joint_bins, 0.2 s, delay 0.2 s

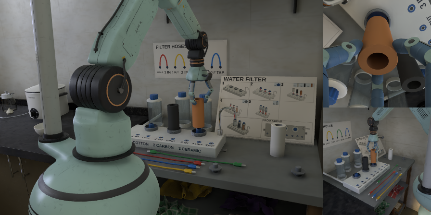R joints -12 33 92 -1 50 -117, 529 114 202, 1 0 -100, -64 76 0, 45, tips 0 -29 146, 26 15 146, -27 16 146. Torso joints 318. Base. Camera -372 -605 495, 66 70 -27, 71 -70 -6

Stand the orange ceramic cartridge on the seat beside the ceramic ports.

128 129 129 128 126 128 54 128 128 128 128 128 128 128 128 128 128 128 128 128
